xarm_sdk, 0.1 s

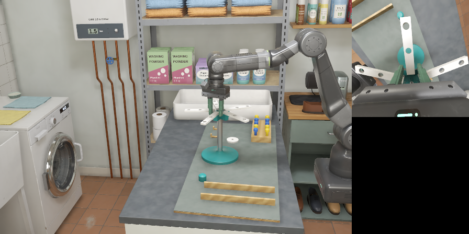R 623 4 238, 1 1 -100, 91 -40 0, 37. Base. Camera 544 1570 819, 15 -92 -36, -99 -14 -4
arm.set_servo_cartesian([623.3, 4.1, 237.5, 179.9, -0.6, 66.2])
arm.set_gripper_position(284)
base.move(0.0, 0.0, 0.0)

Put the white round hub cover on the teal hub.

arm.set_servo_cartesian([623.4, 3.7, 250.7, 179.9, -0.6, 66.2])
arm.set_gripper_position(570)
base.move(0.1, 0.0, 0.0)
